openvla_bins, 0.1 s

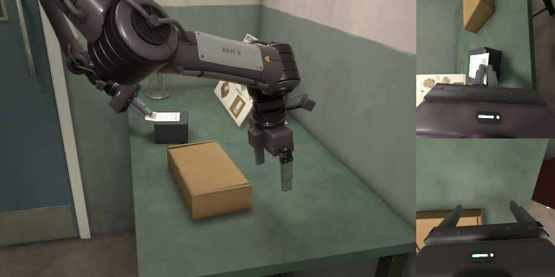R 143 73 840, 13 87 47, 34 40 -85, 110. L -196 -79 1213, 76 64 -13, -57 75 32, 7. Base. Camera 532, 1 -90 -43

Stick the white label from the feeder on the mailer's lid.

128 128 128 128 128 128 255 128 127 127 128 128 128 0 128 128 128
